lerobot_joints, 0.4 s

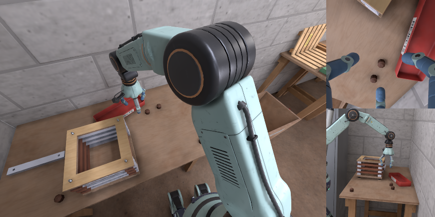R joints -26 28 84 -6 58 17, 488 237 164, 2 0 -100, 98 20 1, 80, tips 0 -48 147, 41 24 146, -41 24 146. Torso joints 242. Base. Head -13 53. Camera 47 194 681, 59 -13 -80, -22 -98 0
{"j1.pos": -26.0, "j2.pos": 28.3, "j3.pos": 84.4, "j4.pos": -5.5, "j5.pos": 58.3, "j6.pos": 17.0, "grip.pos": 56, "thumb_x.pos": 0.0, "thumb_y.pos": -48.0, "thumb_z.pos": 146.7, "index_x.pos": 41.4, "index_y.pos": 23.9, "index_z.pos": 146.3, "middle_x.pos": -41.4, "middle_y.pos": 23.8, "middle_z.pos": 146.5, "t1.pos": 241.8, "forward.pos": 0.0, "left.pos": 0.0, "turn_left.pos": 0.0, "pan.pos": -12.5, "tilt.pos": 52.8}

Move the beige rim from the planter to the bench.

{"j1.pos": -31.0, "j2.pos": 23.1, "j3.pos": 83.3, "j4.pos": -5.5, "j5.pos": 65.2, "j6.pos": 38.6, "grip.pos": 56, "thumb_x.pos": 0.0, "thumb_y.pos": -48.3, "thumb_z.pos": 146.5, "index_x.pos": 41.1, "index_y.pos": 24.0, "index_z.pos": 146.3, "middle_x.pos": -41.6, "middle_y.pos": 24.4, "middle_z.pos": 146.3, "t1.pos": 241.8, "forward.pos": -0.1, "left.pos": -0.1, "turn_left.pos": 0.0, "pan.pos": -12.5, "tilt.pos": 52.7}
